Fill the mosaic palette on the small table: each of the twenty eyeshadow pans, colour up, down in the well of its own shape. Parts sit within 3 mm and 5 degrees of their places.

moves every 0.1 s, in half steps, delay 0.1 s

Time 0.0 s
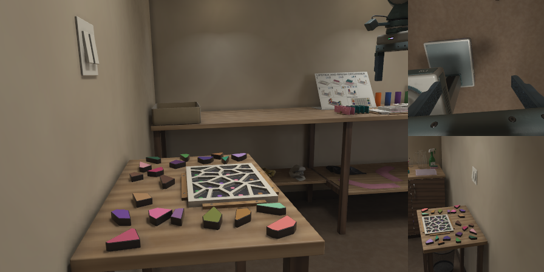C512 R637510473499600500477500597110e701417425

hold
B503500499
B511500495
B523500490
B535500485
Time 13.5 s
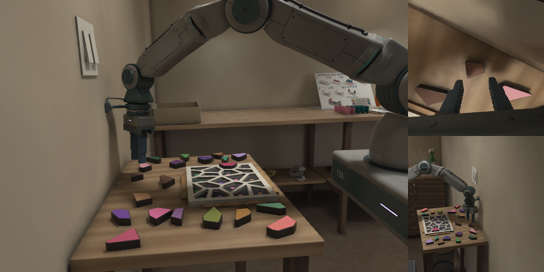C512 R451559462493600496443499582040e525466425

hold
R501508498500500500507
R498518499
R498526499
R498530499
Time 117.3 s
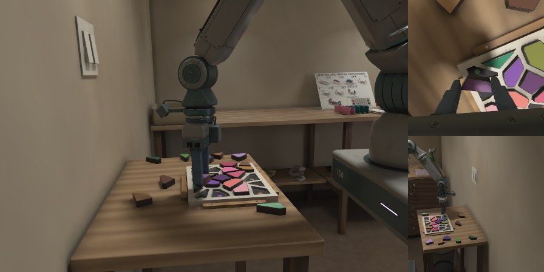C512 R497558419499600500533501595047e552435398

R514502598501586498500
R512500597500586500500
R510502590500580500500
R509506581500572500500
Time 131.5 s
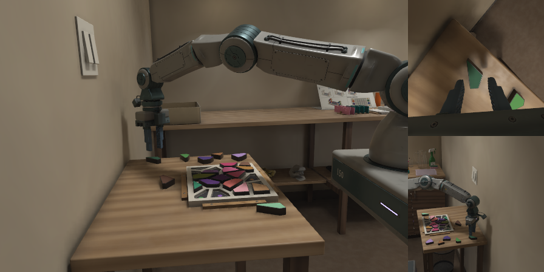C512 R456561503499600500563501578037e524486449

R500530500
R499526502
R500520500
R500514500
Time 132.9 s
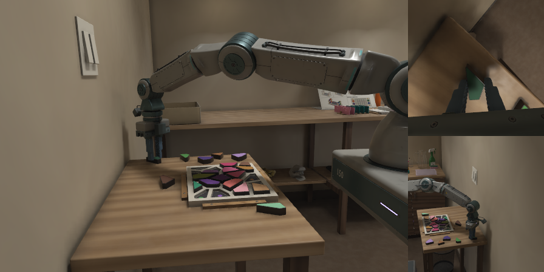C512 R456569503499600500563501578026e523490450

R502472501500502500504
R503460499
R507458492500512500500
R517466485500528500500
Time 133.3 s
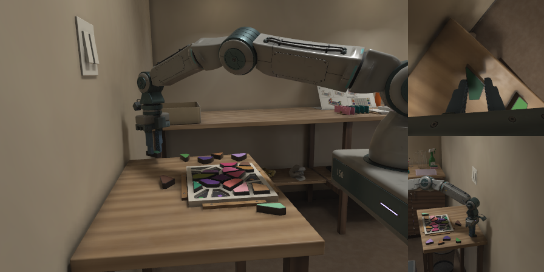C512 R457563503499600500564501577026e524487449

R527476476501548498500
R536490467501566498500
R544498459501578498500
R549498457500582500500e503448437
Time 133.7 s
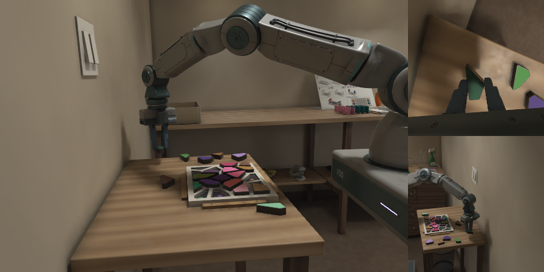C512 R463559497499600500589501546026e525476442

R549498457498584499500
R548500459499586497500
R548500459501586498500
R548498459501586498500
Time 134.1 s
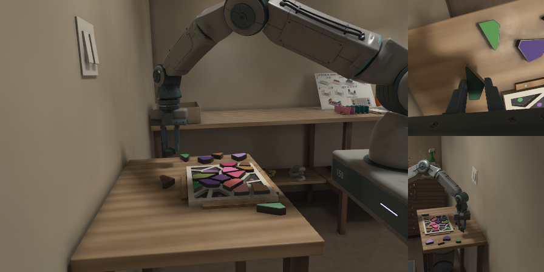C512 R473559488499600500599501484026e526465429

R549498457501586498500
R549500457499586497500
R546500458500584500500e508482441
R548500459500584500500e506486440
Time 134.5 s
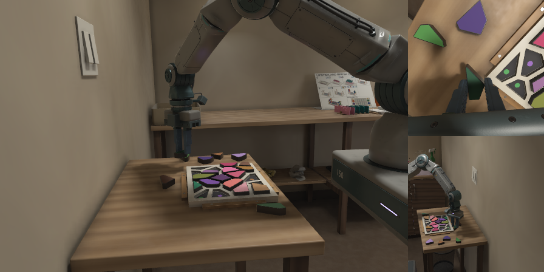C512 R484559478499600500569500428026e528459417

R546502460501580498500
R540504464499572497500
R532512472498558499500
R521522480500538500500
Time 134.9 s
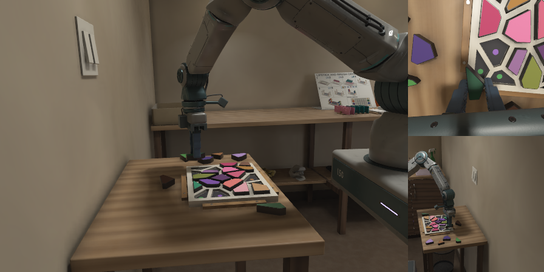C512 R493559470499600500520500402026e530456405

R511524489501520498500
R503520497
R502512501500502500500
hold
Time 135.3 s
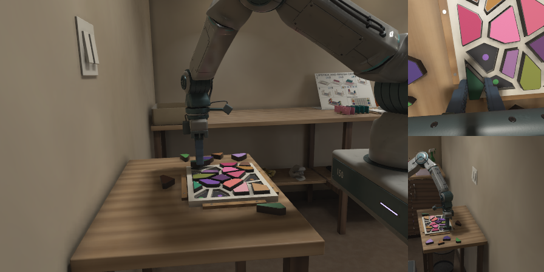C512 R495564468500600500507500400026e529458402

hold
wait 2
R501502503500498500500
R501504503499496502500
hold
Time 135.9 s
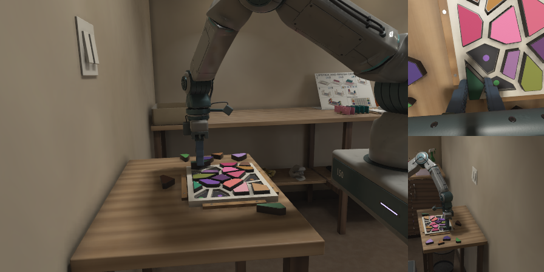C512 R495564468500600500507500400026e529458403

R500504500500500500500
R500506500
R500508500
R500508500
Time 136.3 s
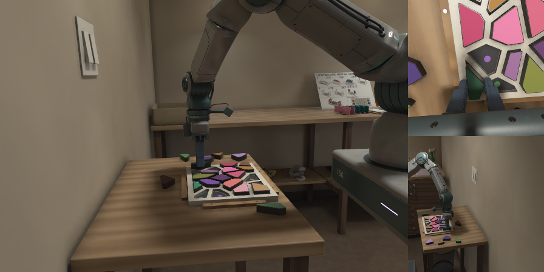C512 R495565469499600500508500400026e529458403

R501508498
R500508500
R500506500
R500500500
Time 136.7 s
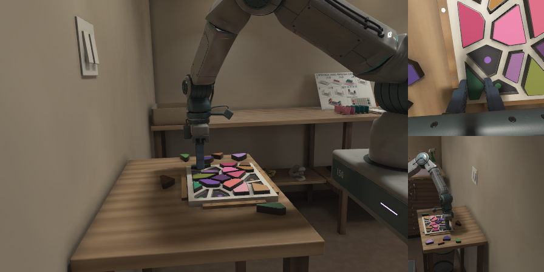C512 R495567468499600500508500400026e528459403

hold
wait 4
R500500500500500500510
R500500500500500500508
hold
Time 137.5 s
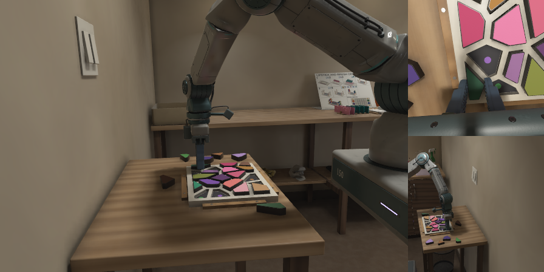C512 R495567468499600500508500400034e528459403

hold
R500498500
R500492500
R500484500
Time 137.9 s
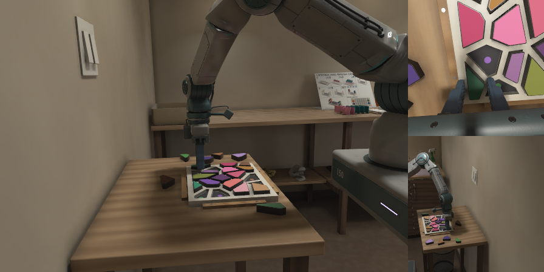C512 R495567468499600500508500400034e528459403

R502470505500496500500
R504462512500488500500
R509466531500474500500
R517478550500458500500
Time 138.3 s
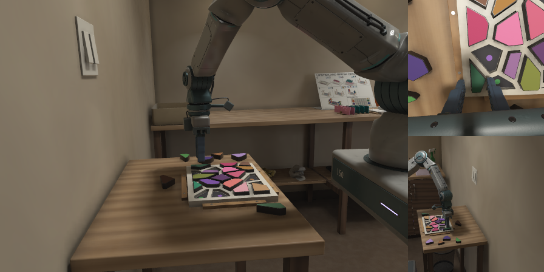C512 R496560471499600500518500402034e531455405

R524488570500440500500
R529496584500428500500
R531500591500422500500
R531502591499420502500
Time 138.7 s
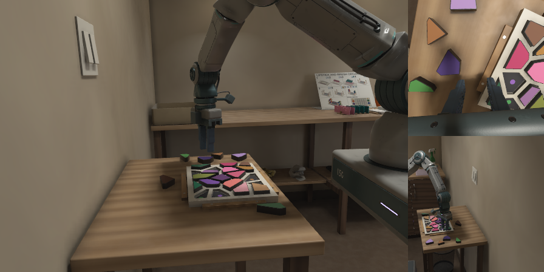C512 R502558488500600500563500422034e533453421

R527502584499426502500
R526504572500436500500
R518504552502454501500
R511504532502472501500e503506525
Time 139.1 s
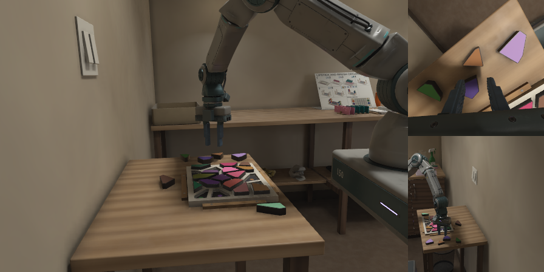C512 R507559503500600499590500456034e535453433

R505502515500486500500e498506510
hold
hold
hold
hold
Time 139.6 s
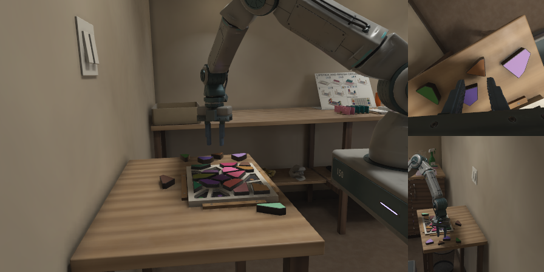C512 R508559505500600500594500465034e536454437

R500508500500500500513
R500516500
R500526500
R500532500
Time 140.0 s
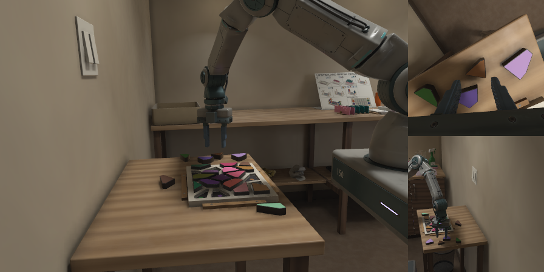C512 R508562505500600500594500465047e535455437

R500532500
R500526500
R500520500
R500514500
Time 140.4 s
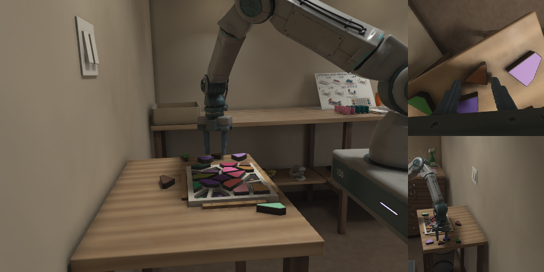C512 R508568506500600500594500465047e534458439

hold
R500502500
hold
hold
R500500500500500500481
